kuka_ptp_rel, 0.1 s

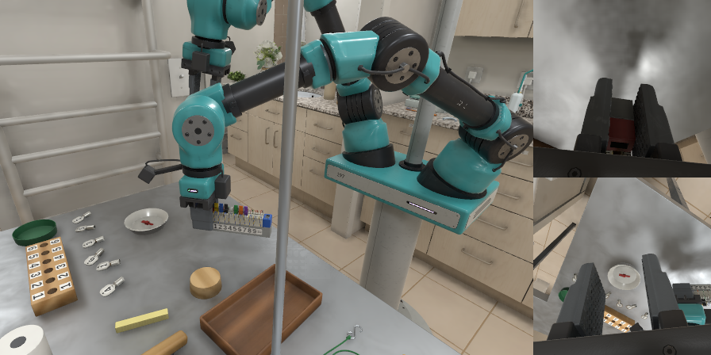R joints -15 28 93 -32 66 -9, 643 -236 249, 7 -16 -99, -61 78 -16, 34. L joints -25 67 56 -20 67 162, 767 -52 50, 0 0 -100, -79 -62 0, 20. Camera 1030 406 385, -61 -67 -43, -75 67 3

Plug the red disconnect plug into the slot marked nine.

L: PTP_REL {A1 0.09, A2 -0.45, A3 -0.62, A4 0.02, A5 1.17, A6 -7.22}
L: GRIP(0.0)
